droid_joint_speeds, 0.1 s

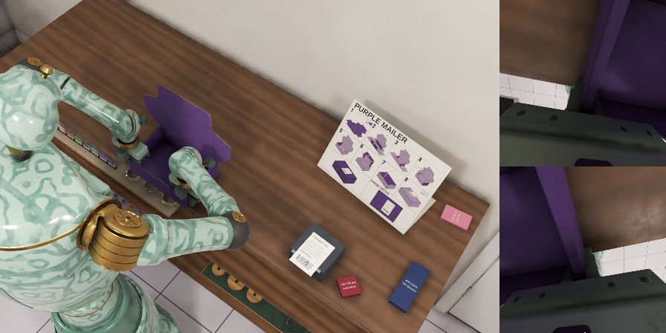R joints 53 25 -85 93 82 -96 98, 387 -96 19, -1 -1 -100, 0 -100 1, 9. L joints 68 31 -106 96 85 -77 96, 386 134 16, 0 -1 -100, -1 -100 1, 9. Torso joints 424. Base. Camera -211 -731 1493, 46 32 -83, 59 -80 2

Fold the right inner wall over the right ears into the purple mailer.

[0.05, -0.11, 0.02, -0.24, 0.06, -0.02, -0.09, 1.00, 0.00, -0.06, 0.05, -0.20, 0.08, 0.03, -0.18, 1.00, 0.000, 0.000, 0.000, 0.00]
